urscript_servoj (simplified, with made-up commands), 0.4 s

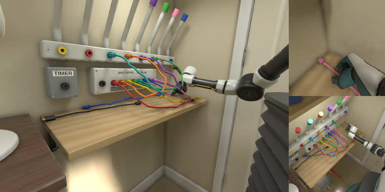R joints 25 39 74 1 -64 105, 549 -622 795, 58 -2 -81, -9 -99 -5, 10, tips 15 29 124, 16 64 125, 6 43 74, -10 40 66, -21 39 60. Torso joints 255. Base. Camera 299 355 979, 43 -88 -20, -89 -45 3
servoj([0.4309, 0.6885, 1.2981, 0.0142, -1.1168, 1.8384])
rq_move(229)
set_thumb([0.015, 0.029, 0.124])
set_index([0.016, 0.064, 0.125])
set_middle([0.006, 0.043, 0.074])
set_ring([-0.010, 0.040, 0.066])
set_little([-0.021, 0.039, 0.060])
set_torso([0.255])
set_base([0.000, 0.000, 0.0000])

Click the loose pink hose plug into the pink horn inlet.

servoj([0.4898, 0.6702, 1.2154, -0.0133, -1.0862, 1.8312])
set_index([0.015, 0.065, 0.125])
set_little([-0.021, 0.040, 0.059])
set_base([0.000, 0.000, -0.0001])
